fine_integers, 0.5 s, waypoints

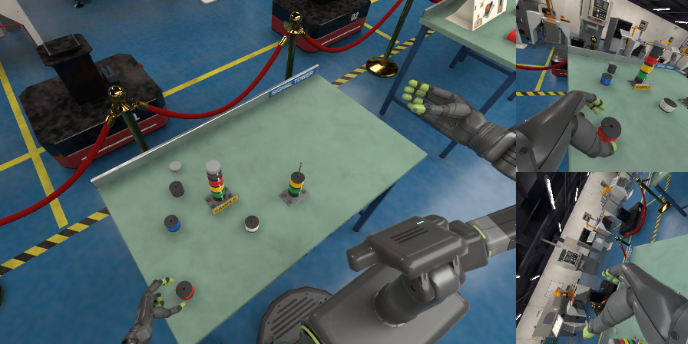R 291 -266 563, 80 59 7, 59 -77 -26, 96, tips 15 -12 123, 21 106 124, 4 106 125, -13 107 122, -28 104 102. L 355 378 59, 6 -78 -62, -100 -8 0, 65, tips 15 -7 125, 24 -87 126, 6 -86 125, -10 -41 66, -21 -39 60. Base. Camera 78 272 970, 47 -31 -83, -54 -84 1
29133,-26551,56322,-17633,-3283,-17298,9600,1494,-1202,12307,2112,10564,12424,394,10632,12533,-1255,10667,12163,-2815,10435,10223,35545,37756,5925,17652,-16221,8498,6466,1479,-675,12461,2408,-8654,12578,640,-8628,12536,-996,-4059,6564,-2139,-3926,5957,0,0,0

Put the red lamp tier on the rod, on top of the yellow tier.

29147,-26557,56318,-17628,-3274,-17295,9600,1492,-1200,12307,2113,10562,12425,393,10631,12533,-1256,10666,12164,-2815,10434,10224,35797,35739,3249,17797,-16215,8508,6481,1466,-685,12462,2404,-8697,12570,636,-8643,12539,-997,-4050,6501,-2080,-3934,5894,6,8,-2
